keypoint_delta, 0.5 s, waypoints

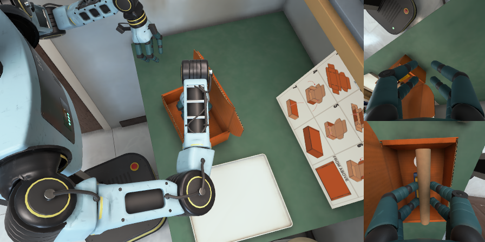R 9 793 409, 0 100 0, -92 -1 -39, 17, tips 19 -17 130, 19 16 131, -19 17 131, -19 -16 130. L -129 745 613, 22 96 -16, 29 9 95, 24, tips 19 20 131, 19 -20 131, -19 -20 131, -19 20 131. Base. Camera 901, -4 90 43, 100 4 0

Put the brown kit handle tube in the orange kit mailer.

R490501520487499496514499507t500511496i500482492m500481492r500519492 L500500500501500504499499496t500500500i500500500m500500500r500500500 B500500500
